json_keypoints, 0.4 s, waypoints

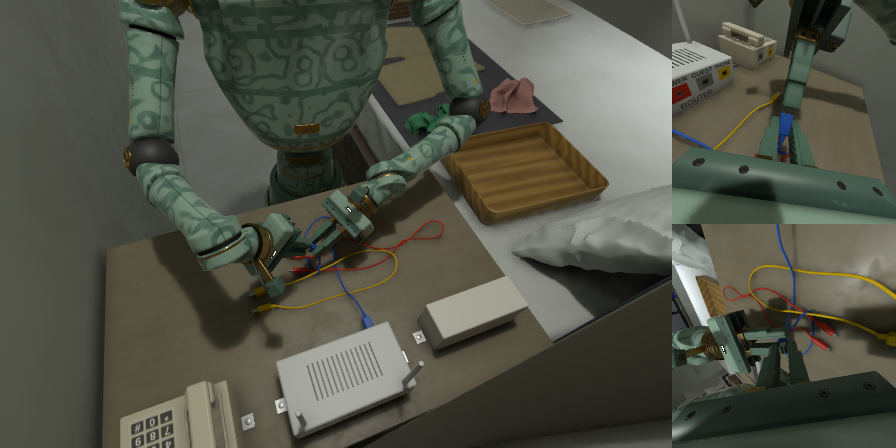R 432 -48 108, -32 60 -74, 35 -65 -68, 12. L 419 -22 81, 44 -82 -38, -88 -47 1, 15. Base. Camera 799 -56 702, -57 12 -82, 17 98 2
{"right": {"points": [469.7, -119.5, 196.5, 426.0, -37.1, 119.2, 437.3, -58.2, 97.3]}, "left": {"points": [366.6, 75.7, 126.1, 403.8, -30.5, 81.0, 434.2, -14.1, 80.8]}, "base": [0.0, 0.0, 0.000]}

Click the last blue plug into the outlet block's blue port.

{"right": {"points": [471.8, -124.5, 203.5, 425.1, -36.2, 132.2, 442.6, -69.0, 98.0]}, "left": {"points": [366.3, 75.3, 126.2, 409.6, -27.6, 81.0, 427.2, -18.2, 80.9]}, "base": [0.1, 0.0, 0.000]}
